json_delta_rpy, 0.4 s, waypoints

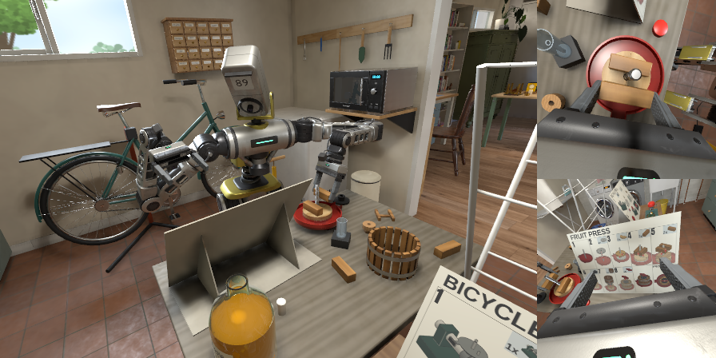R 305 -337 294, 85 34 -41, 35 -93 -3, 110. L 326 133 115, 4 -37 -93, -99 -12 0, 81. Base. Camera 1083 -423 570, -84 37 -39, 43 90 -6

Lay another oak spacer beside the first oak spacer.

{"left": {"position": {"x": 0.9, "y": -5.7, "z": -22.3}, "grip": 0.54}}
